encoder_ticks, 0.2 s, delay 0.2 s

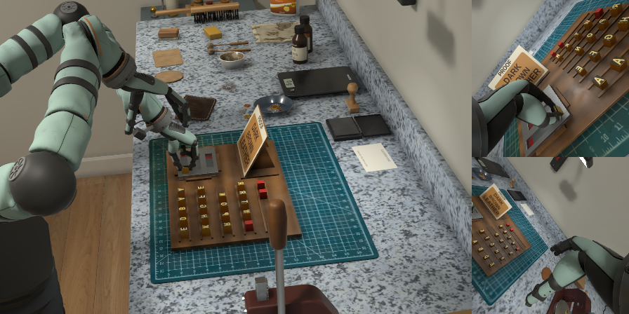R joints 115 83 -60 120 134 -115 103, 419 -207 327, 0 0 -100, 100 0 0, 81, tips 13 -10 103, 18 89 104, 3 90 105. L joints 106 59 -103 114 78 -63 98, 513 118 44, -5 2 -100, -98 18 6, 4, tips 13 -28 104, 13 -52 105, 6 -38 53. Torso joints 238. Base. Camera 260 -1457 952, 20 85 -49, 96 -27 -6
3353,2998,1369,3414,3569,740,3217,81,13,-10,103,18,89,104,3,90,105,3260,2715,878,3345,2941,1329,3166,4,13,-28,104,13,-52,105,6,-38,53,238,0,0,2048

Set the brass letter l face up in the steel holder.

3353,2997,1369,3414,3569,740,3218,81,13,-10,103,18,89,104,3,90,105,3241,2729,881,3388,2845,1315,3242,0,14,-42,100,15,-38,100,5,-38,53,238,0,0,2048
